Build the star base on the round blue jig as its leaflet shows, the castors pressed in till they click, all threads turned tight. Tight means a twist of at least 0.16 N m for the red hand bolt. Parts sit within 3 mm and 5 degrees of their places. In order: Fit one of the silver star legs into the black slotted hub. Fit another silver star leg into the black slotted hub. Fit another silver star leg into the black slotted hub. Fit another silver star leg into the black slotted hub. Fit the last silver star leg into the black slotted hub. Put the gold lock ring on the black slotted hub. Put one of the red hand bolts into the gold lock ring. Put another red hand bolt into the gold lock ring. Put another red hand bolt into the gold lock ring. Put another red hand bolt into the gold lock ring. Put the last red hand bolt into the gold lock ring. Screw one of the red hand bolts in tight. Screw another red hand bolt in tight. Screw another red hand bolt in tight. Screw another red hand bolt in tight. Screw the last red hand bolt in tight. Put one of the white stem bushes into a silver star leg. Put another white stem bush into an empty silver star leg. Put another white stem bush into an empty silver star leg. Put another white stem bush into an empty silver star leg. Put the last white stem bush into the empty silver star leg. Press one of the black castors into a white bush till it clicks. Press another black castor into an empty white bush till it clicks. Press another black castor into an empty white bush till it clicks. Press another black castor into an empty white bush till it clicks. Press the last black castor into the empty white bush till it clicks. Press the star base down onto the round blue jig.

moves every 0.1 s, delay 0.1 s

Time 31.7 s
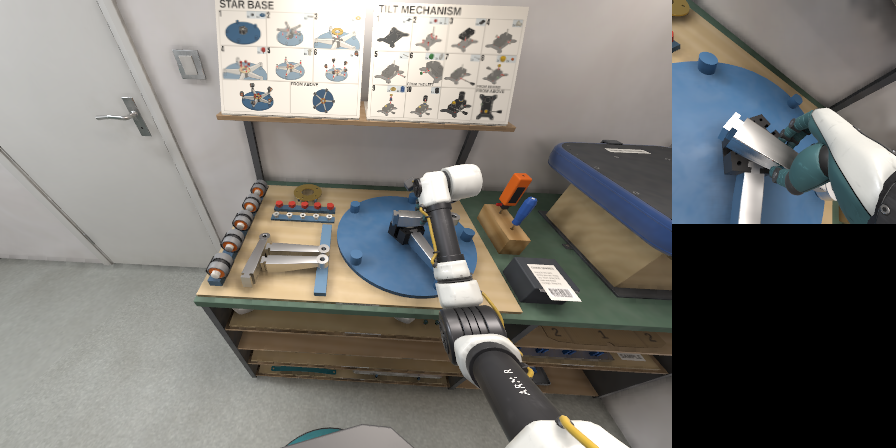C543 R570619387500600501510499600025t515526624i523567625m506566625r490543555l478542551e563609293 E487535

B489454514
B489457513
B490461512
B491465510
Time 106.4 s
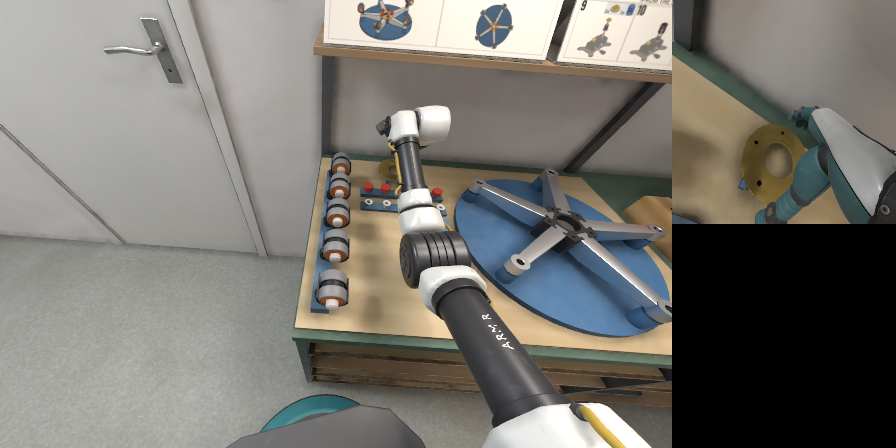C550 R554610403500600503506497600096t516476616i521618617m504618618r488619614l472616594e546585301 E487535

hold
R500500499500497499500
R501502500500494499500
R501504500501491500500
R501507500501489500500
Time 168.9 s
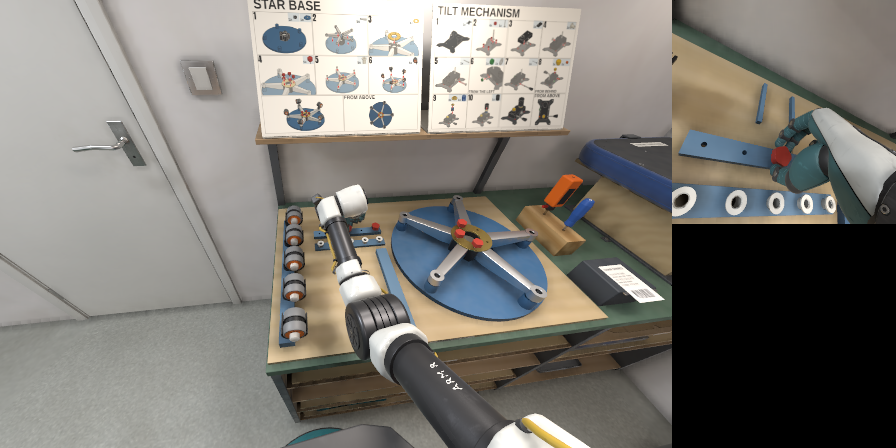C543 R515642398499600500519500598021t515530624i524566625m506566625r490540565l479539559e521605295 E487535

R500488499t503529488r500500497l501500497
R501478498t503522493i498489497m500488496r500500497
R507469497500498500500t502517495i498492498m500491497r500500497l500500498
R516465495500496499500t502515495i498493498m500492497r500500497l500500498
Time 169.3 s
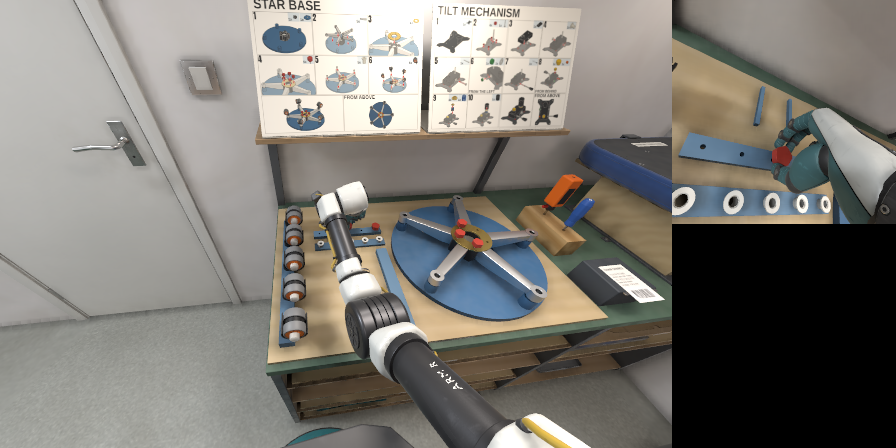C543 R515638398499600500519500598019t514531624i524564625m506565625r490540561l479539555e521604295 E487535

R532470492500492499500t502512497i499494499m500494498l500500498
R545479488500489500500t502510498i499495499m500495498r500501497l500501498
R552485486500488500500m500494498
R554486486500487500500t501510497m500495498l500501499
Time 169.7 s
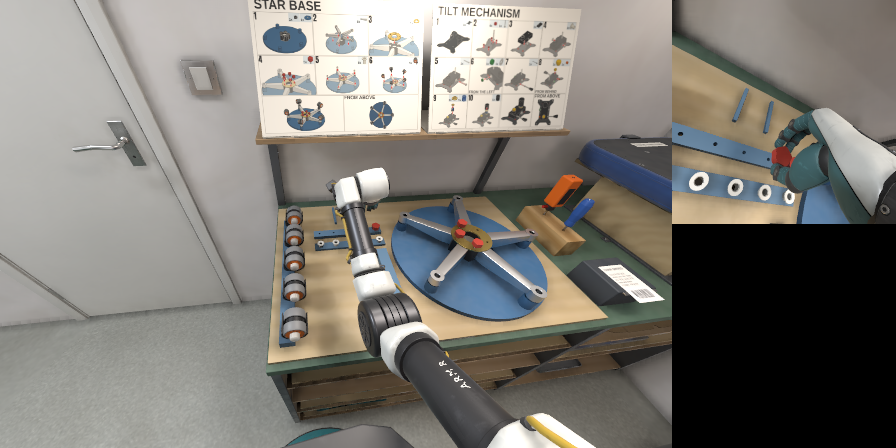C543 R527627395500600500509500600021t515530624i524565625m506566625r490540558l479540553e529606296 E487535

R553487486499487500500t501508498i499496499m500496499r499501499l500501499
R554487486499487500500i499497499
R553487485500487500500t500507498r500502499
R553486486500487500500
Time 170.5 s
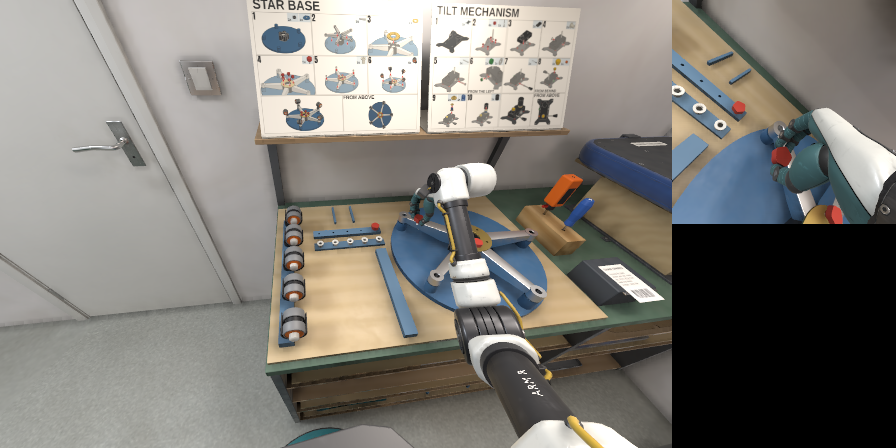C543 R570617384500600500472500596021t515529624i524565625m506566625r490543556l478541551e573606291 E487535

R553488486500487500500t501513496i499494498m500493497
R554488486500487500500t501510498i499495499m500495498r500500499
R553494486500487501500m499494498
R552501486500488501500t501512497
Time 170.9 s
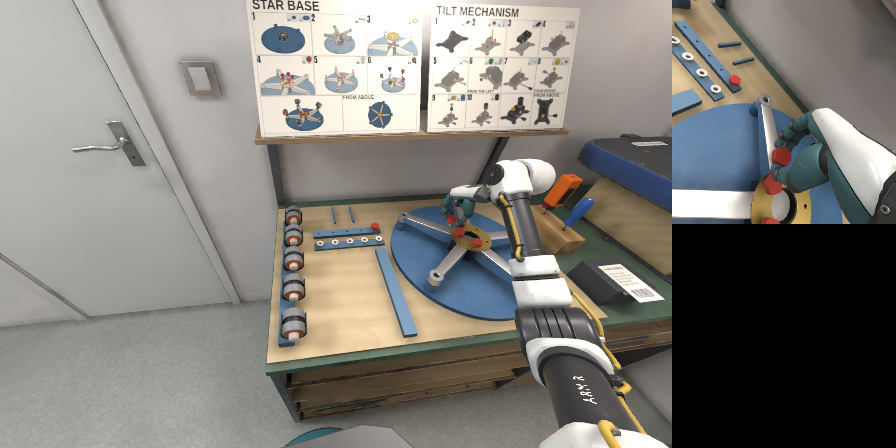C543 R593613378500600500455500589021t515530624i524565625m507566625r490543556l478541551e593595286 E487535

R551509486500488500500i499495498
R547514487501489500500t501510497i499496498m500495498
R535517490501491500500t501508498i499497499m500496499
R520515493500494499500i499496499m500495498
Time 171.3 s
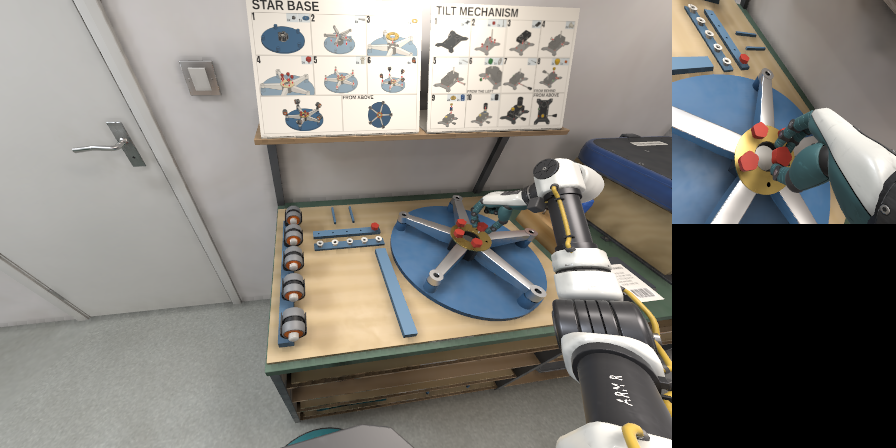C543 R614617373499600500440500580021t515530624i524565625m506566625r490543556l478541551e600586285 E487535

R507508496t501513496i499494498m500493497
R501501497t501509498i499495499m500495498
Rt501510497
Rt501511497m500494498
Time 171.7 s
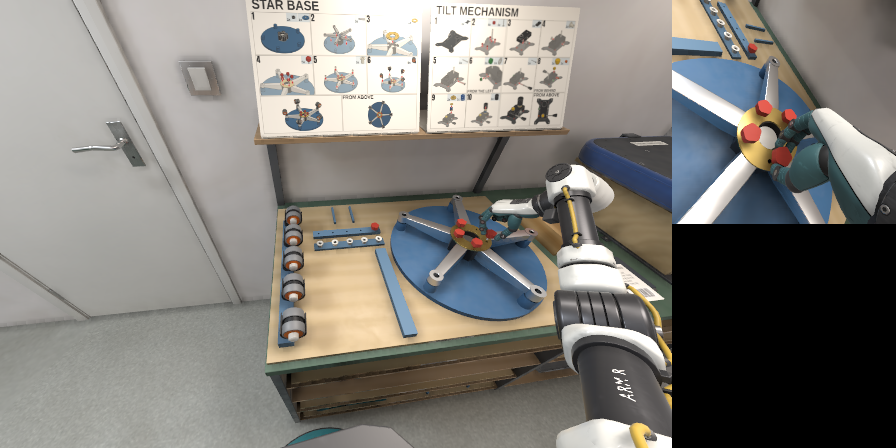C543 R619621372500600500436500577021t515529624i523565625m506565625r490543556l478541551e599584286 E487535

hold
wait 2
R498498498
hold
hold
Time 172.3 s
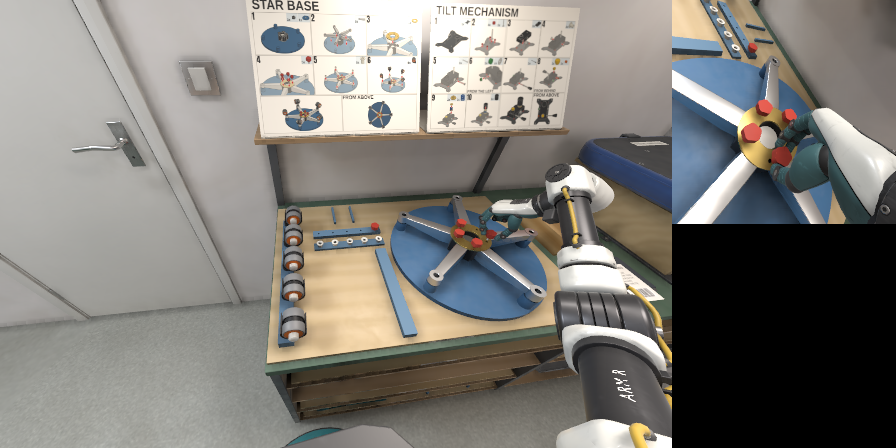C543 R619621372500600500436500577021t515529624i523565625m506566625r490543556l478541551e599585286 E487535

R498497498
hold
Rt500510497m500495498
R499498497
R499498496
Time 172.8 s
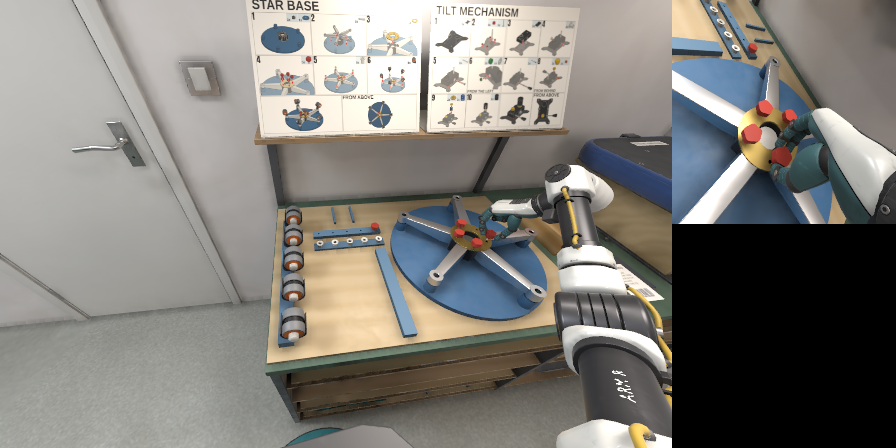C543 R619621372500600500436500577021t515529624i523565625m506566625r490543556l478541551e599585286 E487535

R499500496501500500500
R499502496t501512497i500494498m500493498
R499504497t501513497
R499504498
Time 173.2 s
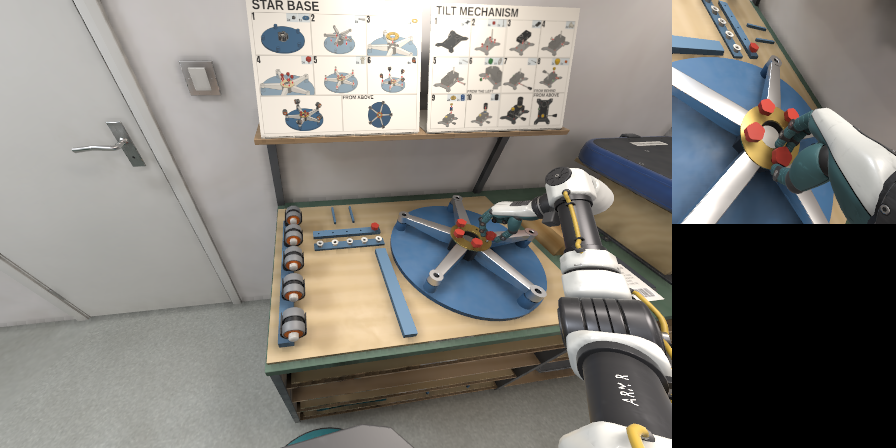C543 R619622371500600500436500577021t514529624i524564625m506566625r490543556l478541551e601586284 E487535

R498504499
R498503499
R498503498t502512497i499496499m500494498
hold
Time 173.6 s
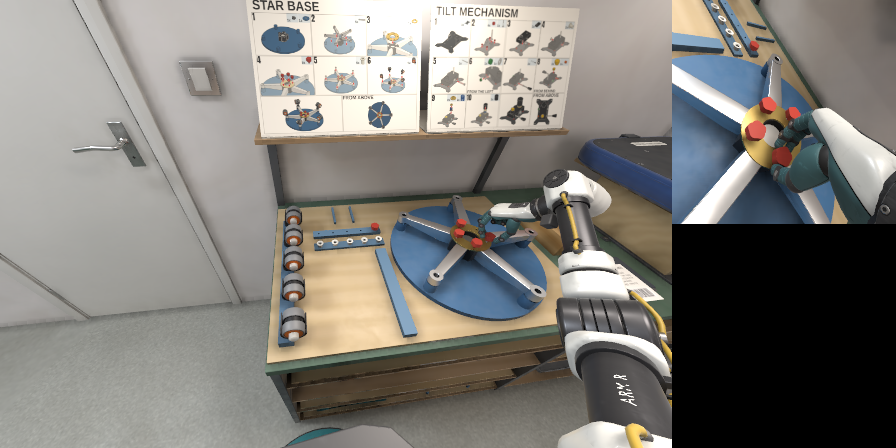C543 R619624372500600501436499577020t514529624i524564625m506566625r490543556l478541551e600586284 E487535

R499502498t502514496i499495499m500493497
Ri499494499
hold
Rt502514496
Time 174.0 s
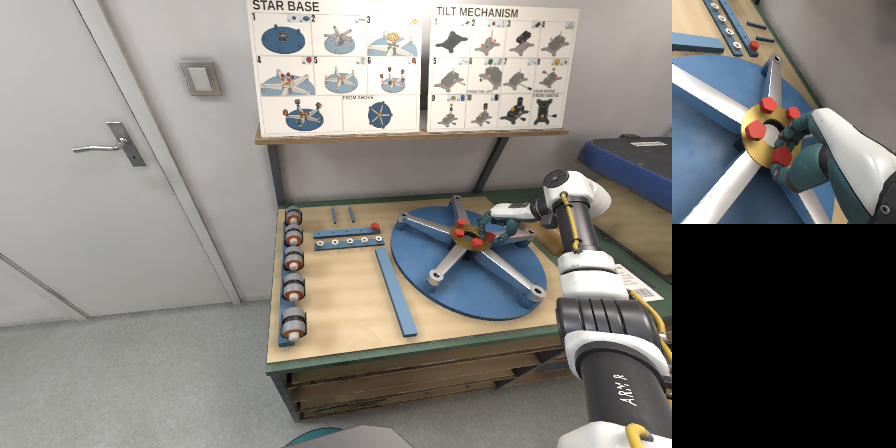C543 R619624372500600501436499577020t514530624i524564625m507565625r490543556l478541551e600586285 E487535

R498498498
R498494498
R499491498t502513496i499495498
R499488498t501508498i499497499m499496499
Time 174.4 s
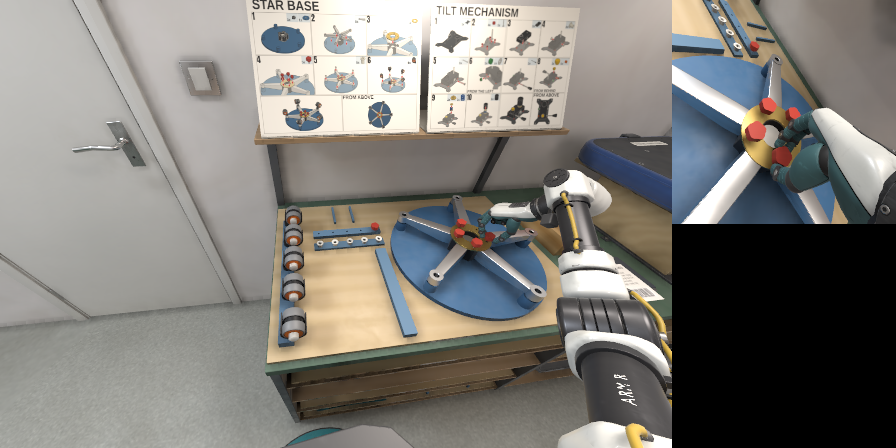C543 R619623371500600500436500577020t515530624i524564625m507566625r490543556l478541551e600586284 E487535

hold
Rt501510498i499496499m500495499
Rt501510497m500494498
Ri499495499
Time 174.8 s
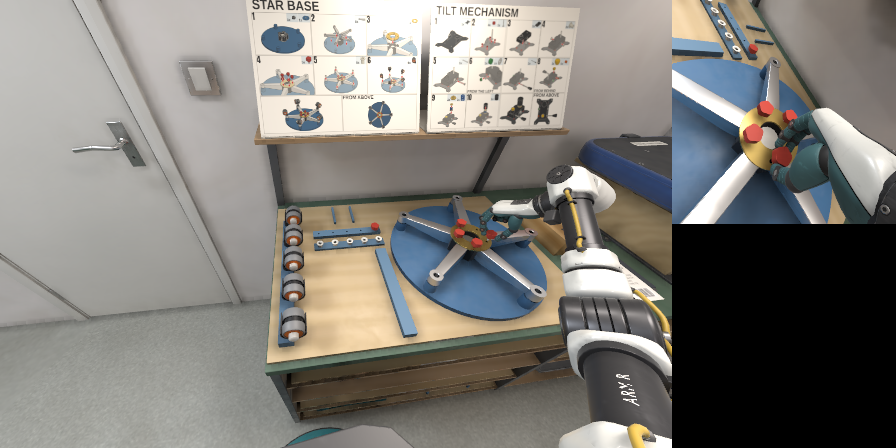C543 R619621371500600500436500577021t515529624i524565625m506566625r490543556l478541551e601585284 E487535

hold
hold
R499499499t501511497
R500501499
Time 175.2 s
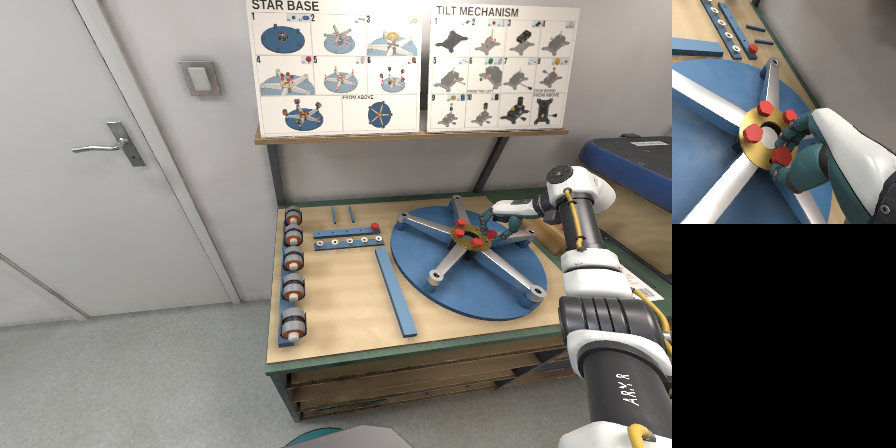C543 R619621371500600500436500577021t515529624i523565625m506566625r490543556l478541551e601585284 E487535

R499503499
R499504498
R499505498
R499504498
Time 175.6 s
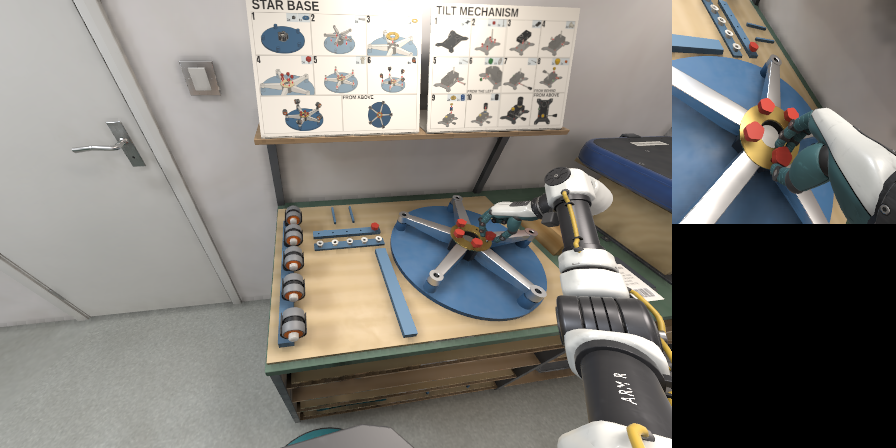C543 R619623371500600500436500577021t515529624i523565625m506566625r490543556l478541551e600585285 E487535

R499503498
hold
R499499498t500512497i499494498m500494498
R499499498499500500500t500514496i499493498m500493498
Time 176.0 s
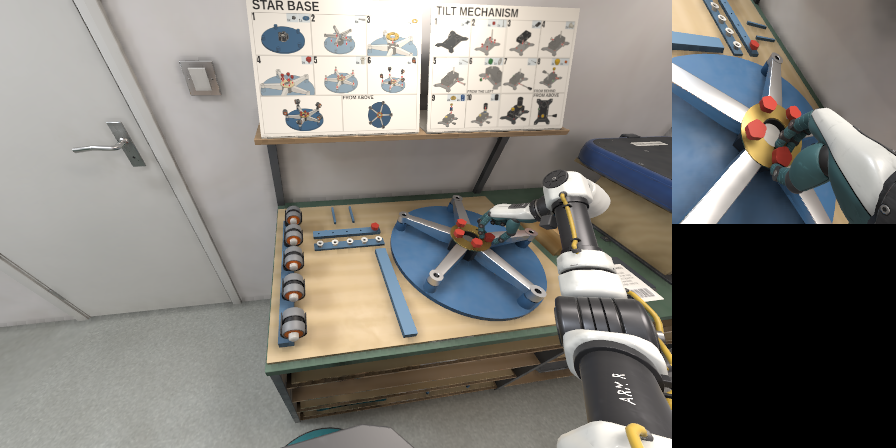C543 R619624372500600500436499577021t515529624i523565625m506565625r490543556l478541551e600586285 E487535

Rt501516495m500492497
Rt501518495i499492498m500491497
R499499498500502500500t500513496i499494498m500494498
R500499498500515499500t500515496i499493498m500493498
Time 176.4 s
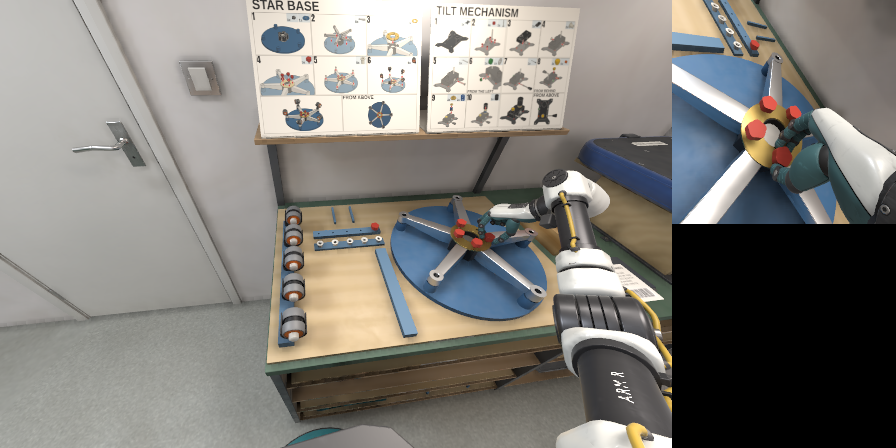C543 R619624372499600500436500577020t515530624i524564625m506565625r490543556l478541551e599586286 E487535

R500499498500529499500t501516495m500492497
R499499498500537500500t501517495
R499499498500540500500t501516495
R499499498500542500500
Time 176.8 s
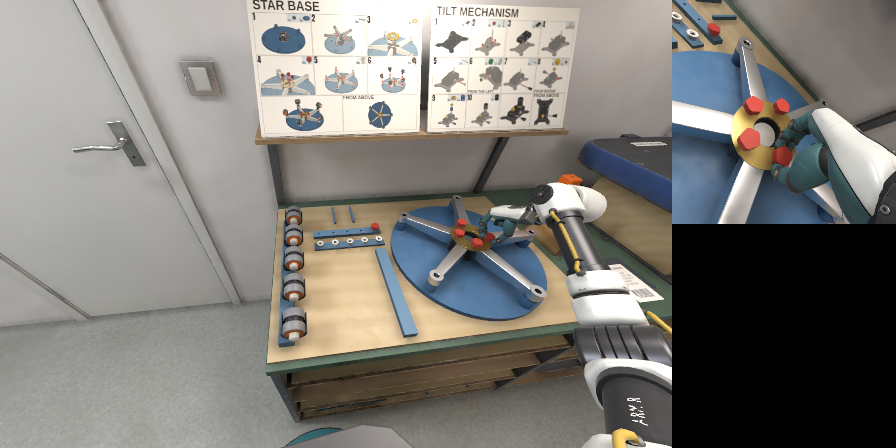C543 R619624372500600499471500596020t514530624i524564625m507566625r490543556l478541551e605590275 E487535

R500499498500545500500
R500499498500547500500
R500499498500549500500
R500499498500551499500
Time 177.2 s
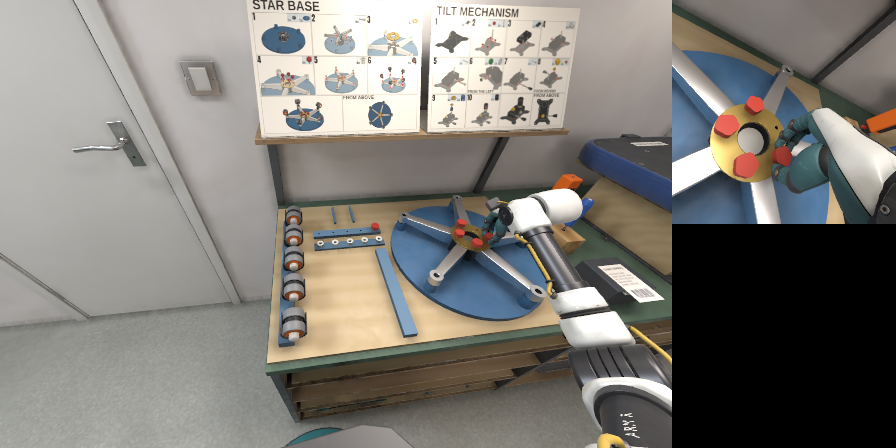C543 R619624372499600500532500595020t514530624i524564625m507566625r490543556l478541551e605596270 E487535

R500498498499552499500
R500498498499552499500
R501498498499552500500
R501498497499551499500
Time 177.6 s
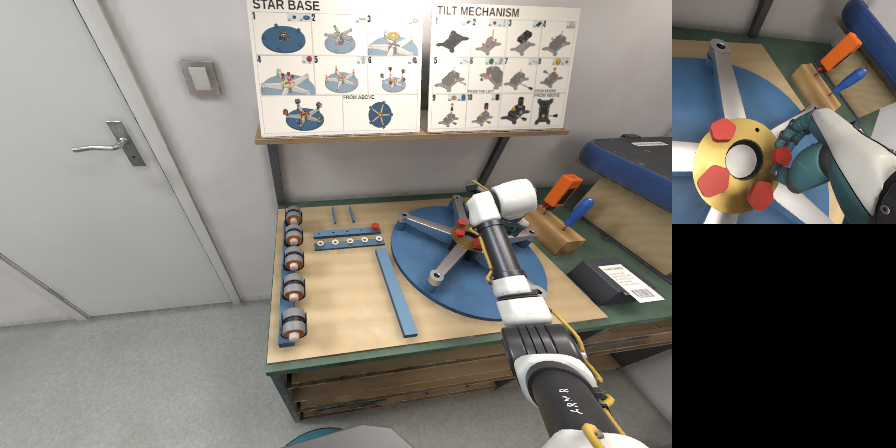C543 R619624372499600500586501550020t515530624i524564625m507566625r490543556l478541551e588605282 E487535

R500498497499548499500
R500498497499545499500
R500498497499536499500t500509498i499496499m499496499
R499497496499520499500t500501500i500499500m500499500
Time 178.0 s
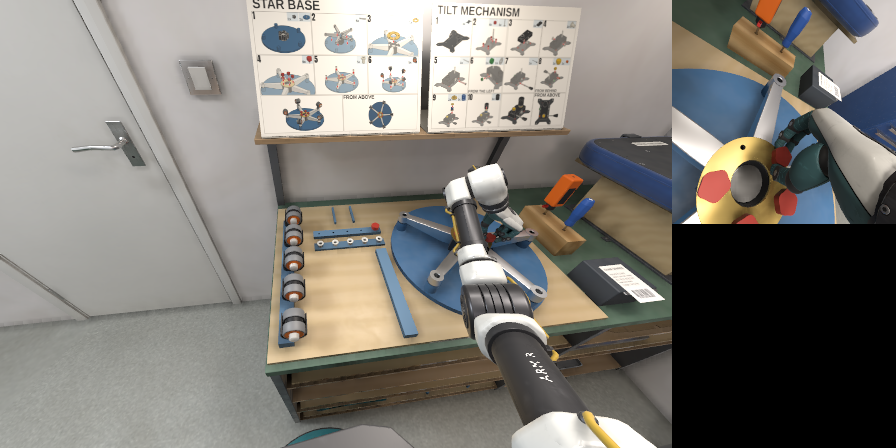C543 R620624372499600500599501487020t515529624i524564625m507565625r490543556l478541551e572597298 E487535

R499498496500506500500t500498500i500502500m500502500
Rt500497500i500504500m500504500
Rm500504500
Rm500501500
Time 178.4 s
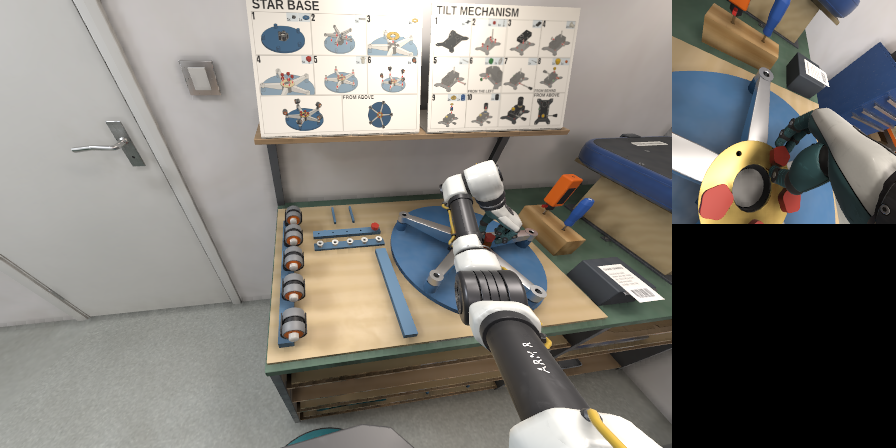C543 R619624371500600500597500477027t516526624i524567625m506568625r490543556l478541551e569593302 E487535

R500498499
hold
R499493499t499498500i500502500m500501500r500499502l500499501
R499484499
R494478500500497500500m500502500r500498503l501498502
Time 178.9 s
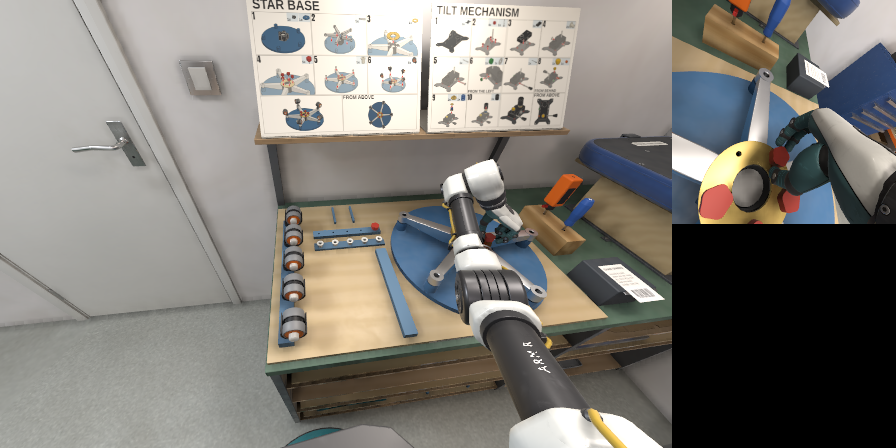C543 R619623371500600500597500477030t515525624i524569625m507569625r490542557l478541552e569592302 E487535

R484478504500491500500t500499500r500497503l501499505
R473484508500486500500t500499500r500499505
R467491510500483500500r500500505l500500503
R465496510500481500500r500500503l500500502
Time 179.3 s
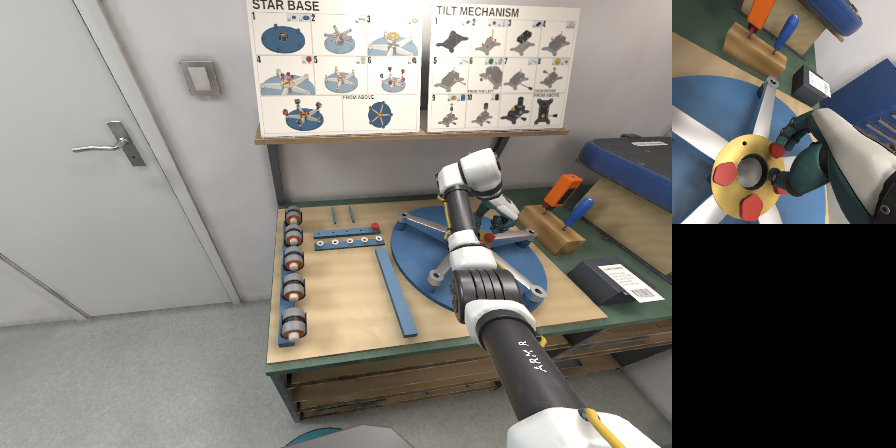C543 R612616374500600500600500491032t515523624i524570625m507570625r490540562l479539556e567593303 E487535

R465498511500480500500r500500502l500500502
R465498511500480500500r500500502
R465499511501481500500l500500502
R464502511501481500500
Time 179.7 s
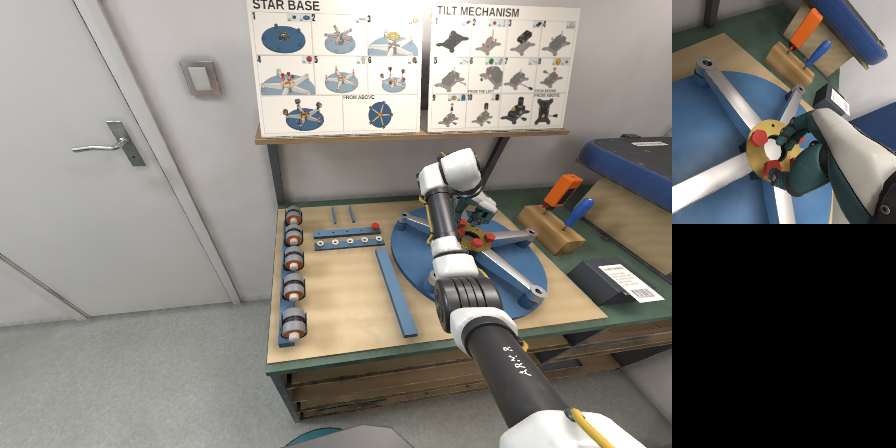C543 R598616379500600499598500519032t515523624i524570625m507570625r490540565l478539558e561598301 E487535

R464502512500481500500r500500501
R465503511500481500500
R465503511500480500500
R465504511500480501500
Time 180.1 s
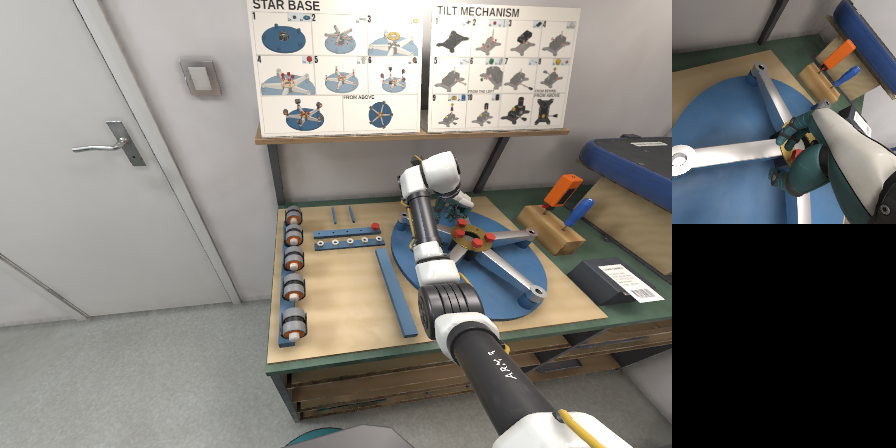C543 R584618384500600500590500544032t515523624i524570625m507570625r490540566l478539560e554602300 E487535

R464503512501481501500
R464504512501481500500
R464504511501480500500
R465504511500480500500
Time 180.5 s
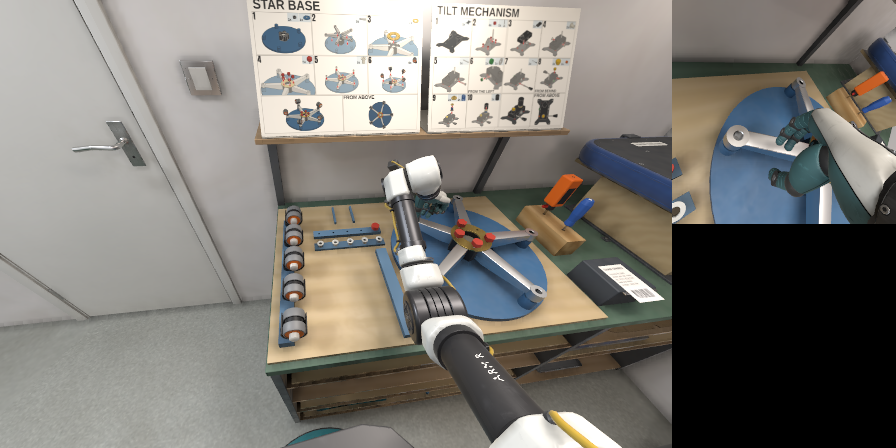C543 R570620390500600500574500567032t515523624i524570625m507570625r490540566l478539560e547604299 E487535

R465504511500481500500
R464506511500481500500
R465508511501481500500
R465512512501480501500
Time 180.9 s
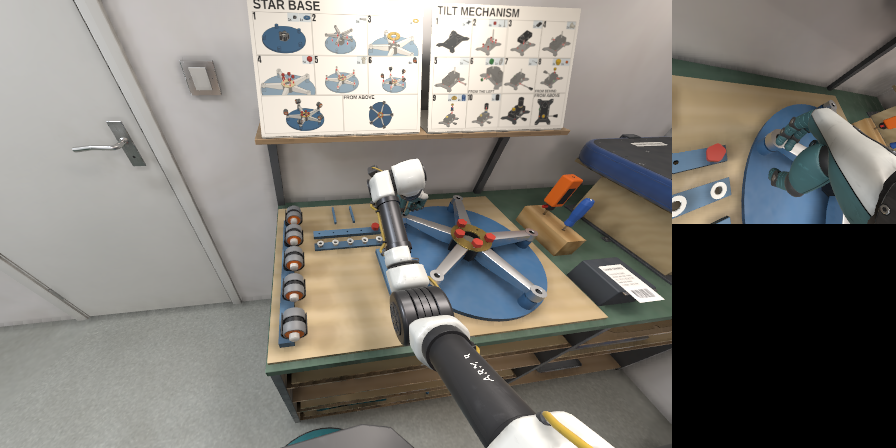C543 R556623395500600499553501585032t515523624i524570625m507570625r490540566l478539560e541604299 E487535

R465519511501481501500
R468522510500482500500
R474520507500486500500
R483511505501491500500
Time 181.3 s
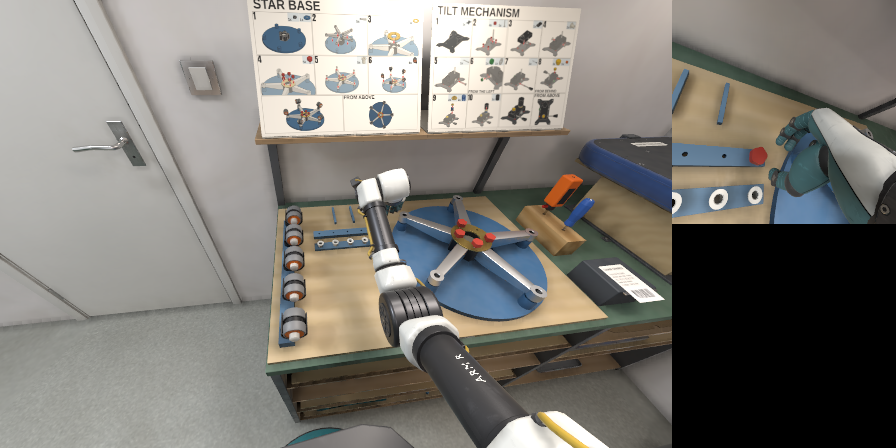C543 R542631400500600499528501596032t515523624i524570625m507570625r490540566l478539560e536604299 E487535

R492505501501496500500
R497500499
hold
hold
hold
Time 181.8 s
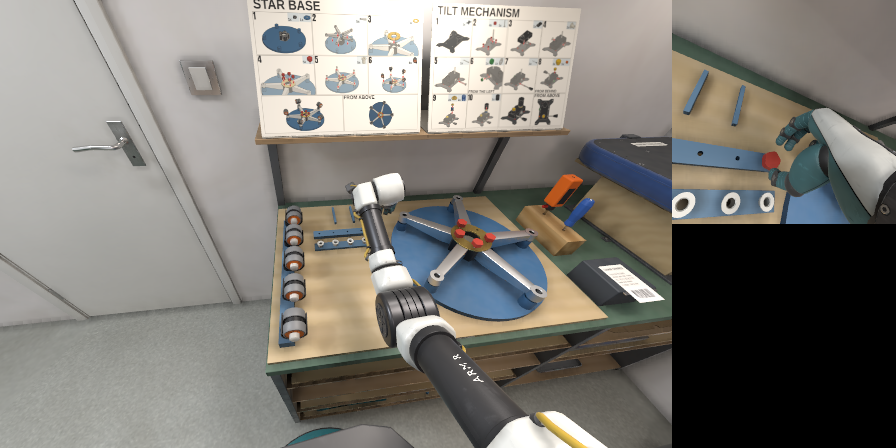C543 R539634401500600500523500597032t515523624i524570625m507570625r490540566l478539560e535604299 E487535

hold
R500498499
hold
hold
R500498499
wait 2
R499505499500497500500
R499513499500495500500
R499517498
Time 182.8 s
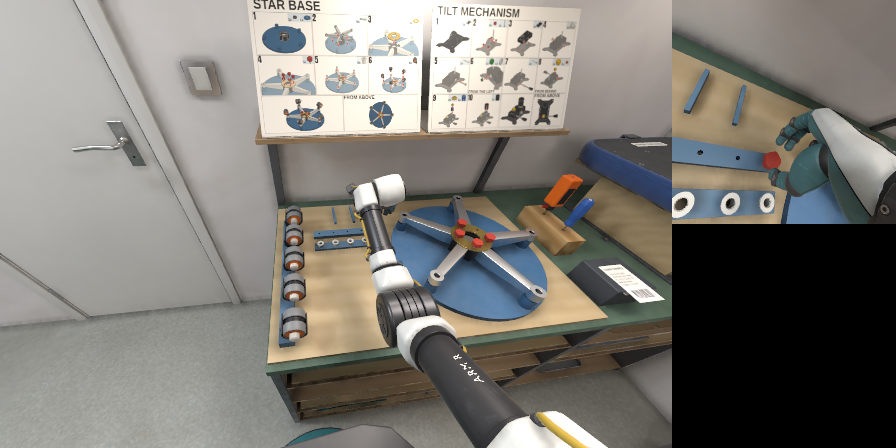C543 R539636401500600500521500598032t515523624i524570625m507570625r490540566l478539560e535604299 E487535

R499514499
R499508499
hold
hold
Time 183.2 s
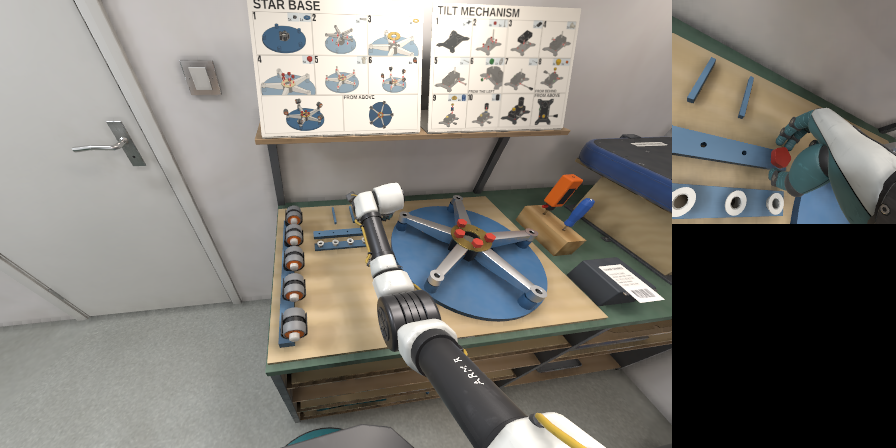C543 R539641401500600500519500598032t515523624i524570625m507570625r490540566l478539560e535605298 E487535

Rt500505500i500495500m500496500
R499498499500499500500
Rt500505500i500495500m500496500
Rt500504499
Rt502521493i498490497m499491497r500501498l501500498
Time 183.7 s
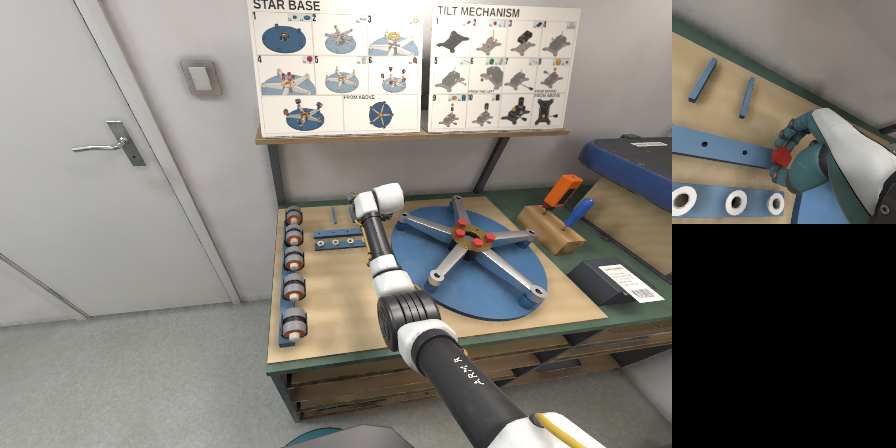C543 R539641401500600500518500598024t515527624i524566625m507567625r490540566l478539560e536605298 E487535

Rt504535485i497483494m499484493r500500497
R500496498t504531487l501500497
R500488498t503529488r500500497
R501479498t503527490i498485495r500500497l501500497
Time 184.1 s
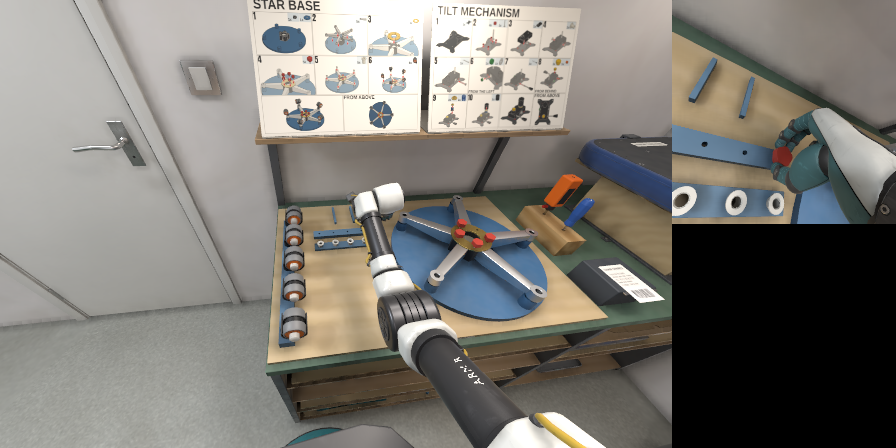C543 R539641401500600500518500598019t515531623i523564625m506566625r490540564l479539557e536605298 E487535

R506469494500499500500t502523492i498487496m500487495r500500497
R513465488500497500500t502519493i499489496m500490496r500500497l500500498
R524469477500493500500t501516495i499492497m500492497r500500497l500500498
R534477469500490500500t501514496i499493498m500493498l500500498
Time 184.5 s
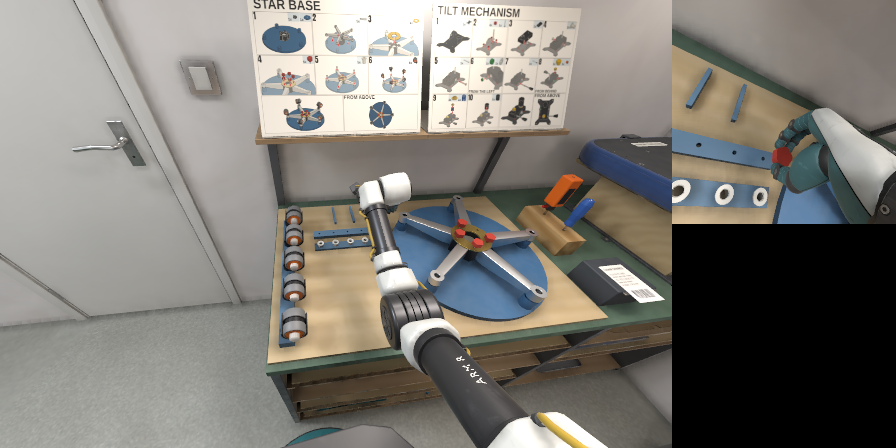C543 R542631399500600500516500599019t515531624i524564625m506566625r491540560l479539554e538605298 E487535

R540483464500489500500m500492497r499501498l500501498
R542484463500489500500
R541486463499489500500
R538486465499489500500t501514496r500501499l500501499
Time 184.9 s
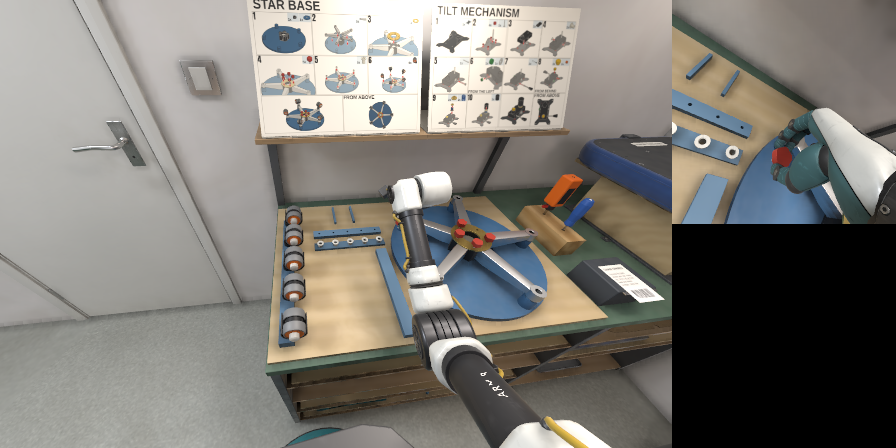C543 R557623386500600501502499600020t515530624i524564625m507566625r490540557l479540552e555613291 E487535

R530488471499491501500
R521491479500493501500
R510495489t501515495r500502499
R503497496
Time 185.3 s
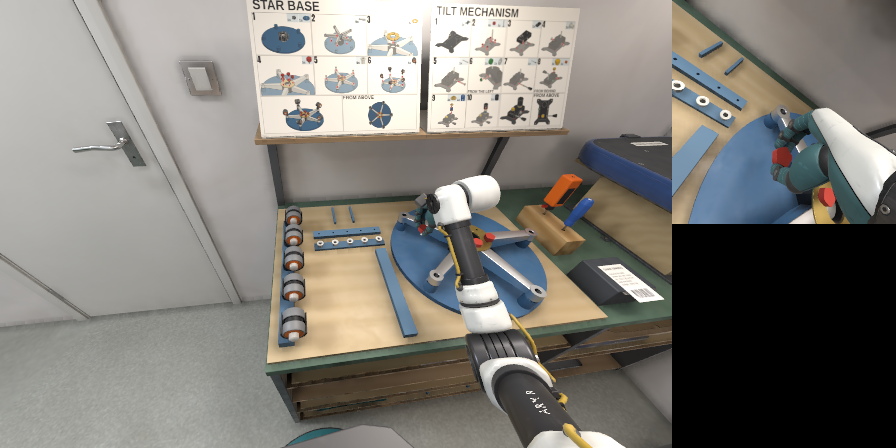C543 R569619374500600500489500599020t515530624i524564625m507566625r490541556l478541551e576613282 E487535

R499498499499500500500
Rt502517495i498492498m499491497l500501500
Rt502519494i498491497m499490496
Rt502520494i499490497 B500499501
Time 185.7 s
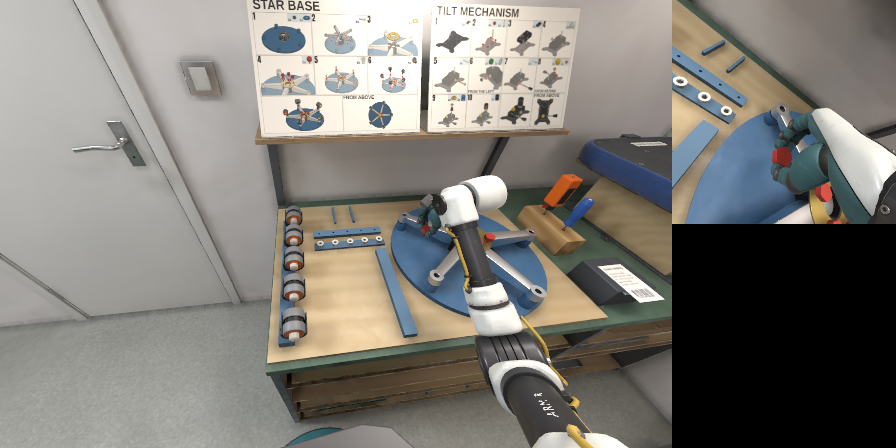C543 R570619373500600500488500599020t515530624i524564625m506566625r490543556l478542551e578612282 E487535

Ri499490497 B498495504
Rt502519494 B496488509
B494481515
Rt502516495i498492498m500491497 B493475520
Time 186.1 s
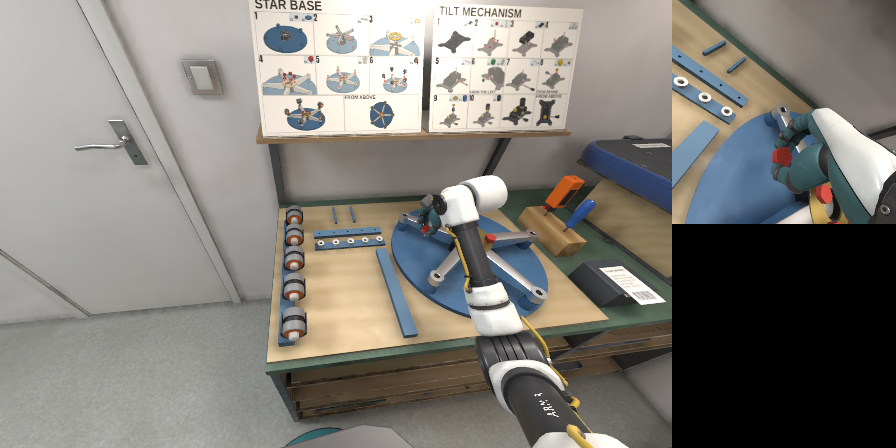C543 R571619373500600499488501599019t515530624i524564625m506566625r490543556l478542551e580612282 E487535

Rt502515495m500492497 B491470524
Rt502514496i499493498 B490466528
Rt501514496 B488462532
Rt501513496m500493497 B487458535
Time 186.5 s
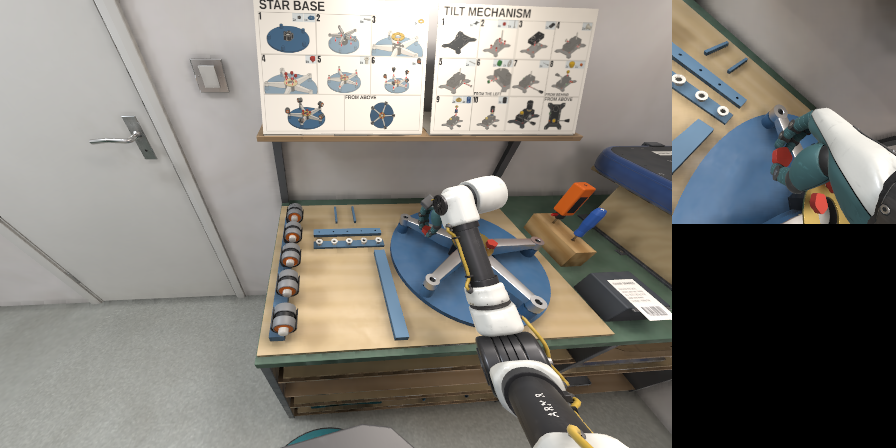C543 R571619373499600499488501599020t515530624i524564625m506566625r490543556l478542551e579612282 E487535

Ri499494498 B487454537
B487452538
B486451540
Rt501516495i498492498m500492497 B485450541
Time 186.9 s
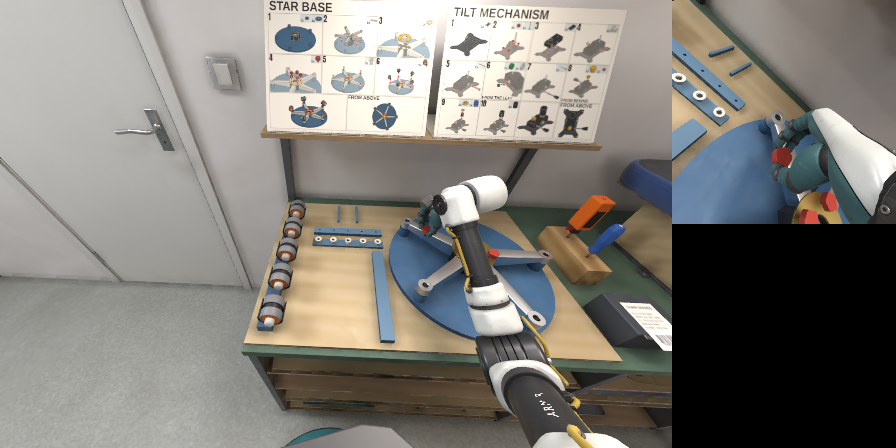C543 R571619374500600499488500599020t515530624i524564625m506565624r490543556l478542551e579612282 E487535

Rt501517495m500491497 B486451540
Rt502518495 B486452539
Rt502517495 B487455537
Rt502516495 B488457534
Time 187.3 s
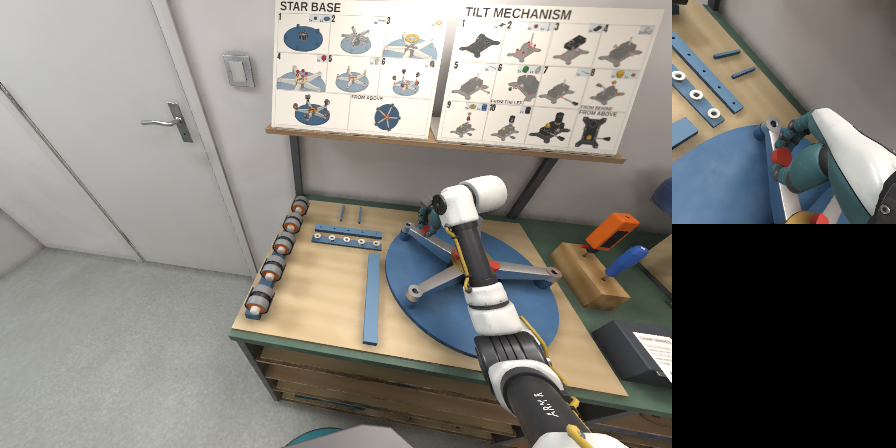C543 R570619373500600500488500599020t515530624i523564625m507566625r490543556l478542551e578612282 E487535

Rt502514496i499493498m499492497 B489461531
Rt501513496m499493497 B490466528
Rt501512497i499494498 B491471525
Rt501511497m500494498 B492476520
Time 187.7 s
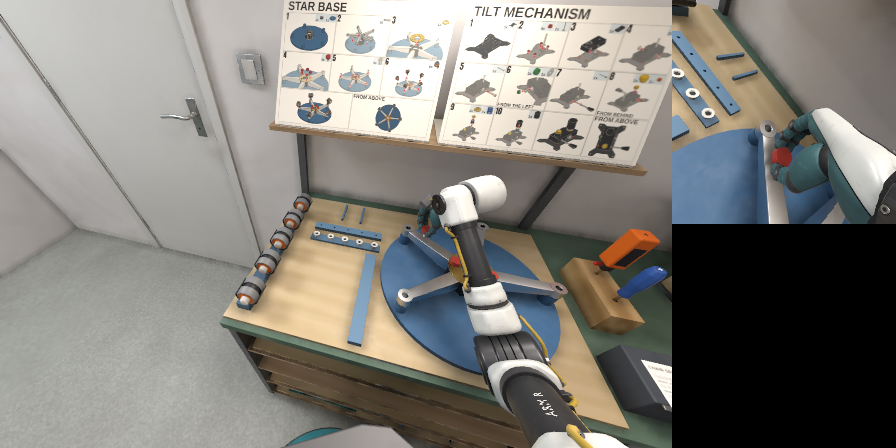C543 R570619373499600499488501599020t515530624i523564625m506566625r490543556l478542551e577612282 E487535

Rt501512497 B494482514
Rt501513496m500493498 B496488510
B498494505
hold
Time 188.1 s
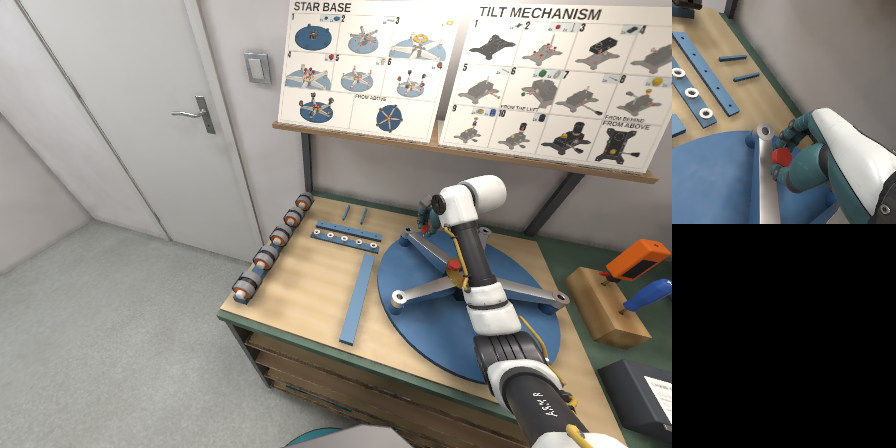C543 R570619373499600499488500599020t515529624i523564625m506566625r490543556l478542551e577612282 E487535

hold
Rt501515496i499493498m500492497
hold
hold
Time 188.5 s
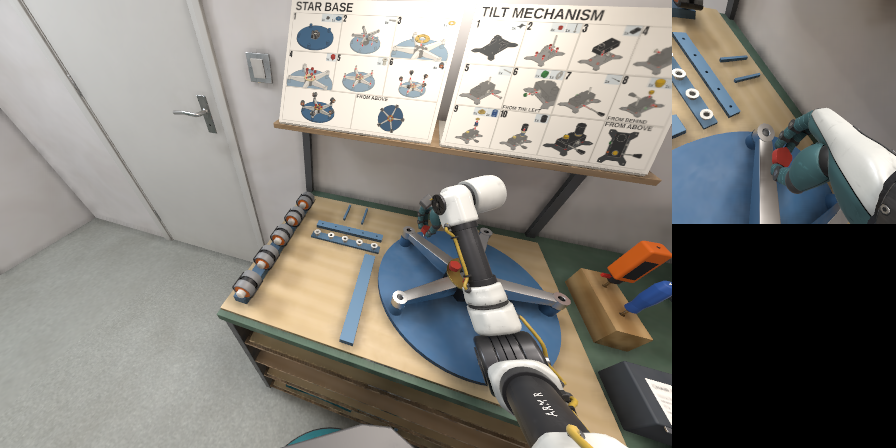C543 R570619373500600499488500599020t515530624i523564625m506565625r490543556l478542551e578612282 E487535

hold
hold
Rt501513496i499494498m500493497
hold
